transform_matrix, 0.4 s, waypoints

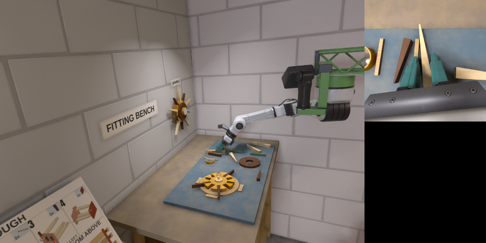R 933 -186 44, 62 14 -77, 22 -97 0, 24. Base. Camera 442 1172 679, 46 -84 -28, -89 -46 -9
matrix: 0.756 0.222 0.616 0.933 0.170 -0.975 0.143 -0.186 0.632 -0.004 -0.775 0.044; gripper: 0.024
base: 0.000 0.000 0.000

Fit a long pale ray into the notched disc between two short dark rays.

matrix: 0.756 0.223 0.616 0.933 0.171 -0.975 0.143 -0.186 0.632 -0.003 -0.775 0.044; gripper: 0.000
